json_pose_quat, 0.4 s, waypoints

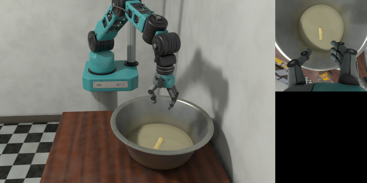R 566 251 228, -1 1 -100, 46 89 1, 48, tips 0 -32 122, 19 31 123, 0 30 123, -19 31 123. Camera 1384 80 709, -88 8 -47, 8 100 2
{"arm": {"position": [0.566, 0.251, 0.228], "rotation": [0.004, -0.234, -0.972, -0.004], "gripper": 0.048, "thumb": [0.000, -0.032, 0.122], "index": [0.019, 0.031, 0.123], "middle": [0.000, 0.030, 0.123], "ring": [-0.019, 0.031, 0.123]}}

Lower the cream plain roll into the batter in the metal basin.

{"arm": {"position": [0.566, 0.250, 0.247], "rotation": [0.005, -0.234, -0.972, -0.006], "gripper": 0.049, "thumb": [0.000, -0.033, 0.122], "middle": [0.000, 0.031, 0.123]}}
